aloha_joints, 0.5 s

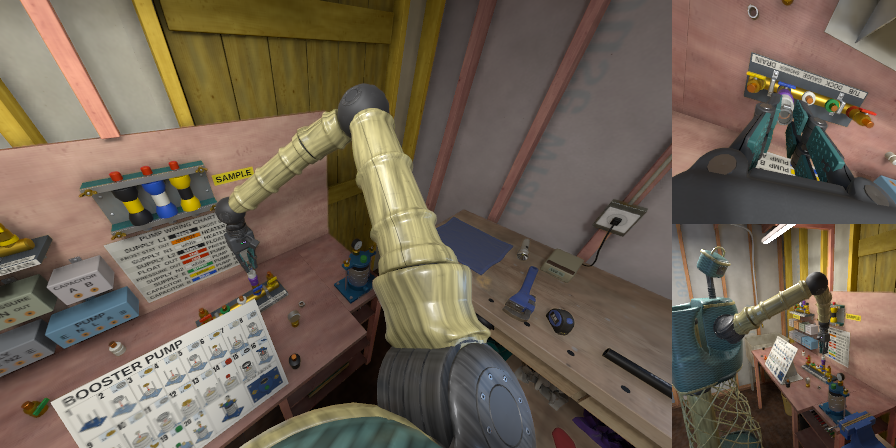R joints 127 38 29 103 -64 -53 -133, 742 -304 220, -1 -1 -100, 12 99 -1, 18. Torso joints 757. Base. Head -49 35. Camera 108 -68 822, 53 -62 -58, -76 -65 0
[2.217, 0.666, 0.507, 1.798, -1.117, -0.926, -2.321, 0.16, 0.757, 0.000, 0.000, 0.000, -0.859, 0.618]

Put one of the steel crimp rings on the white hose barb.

[2.185, 0.653, 0.500, 1.789, -1.130, -0.893, -2.313, 0.00, 0.757, 0.000, 0.000, 0.000, -0.858, 0.619]
